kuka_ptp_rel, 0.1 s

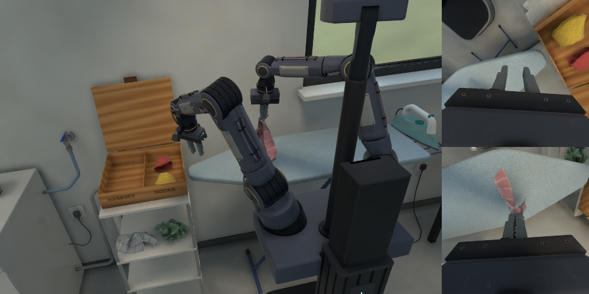R joints -54 38 -9 73 -16 77 60, 433 96 1149, 18 0 -98, 18 98 4, 2. L joints 16 4 -10 101 -7 63 -69, 382 391 1060, 13 -15 -98, 70 72 -2, 30. Torso joints 540. Base. Camera -699 456 1745, 84 -13 -53, -19 -98 -7

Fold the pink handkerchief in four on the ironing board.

R: PTP_REL {A1 0.31, A2 -1.75, A3 -0.10, A4 -0.07, A5 -0.86, A6 0.50, A7 -1.83}
R: GRIP(0.0)
L: PTP_REL {A1 0.80, A2 -0.94, A3 -0.35, A4 1.10, A5 3.24, A6 -0.34, A7 -3.44}
